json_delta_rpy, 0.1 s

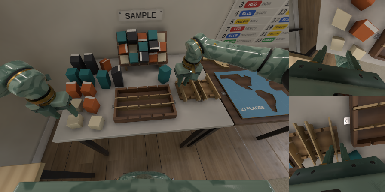R 567 -200 73, 0 1 -100, -16 99 1, 21. L 378 316 101, 0 1 -100, 14 -99 -1, 62. Base. Camera 169 -1 529, 57 0 -82, -1 -100 0

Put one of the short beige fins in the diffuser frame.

{"right": {"position": {"x": 0.4, "y": -0.3, "z": -2.2}}}
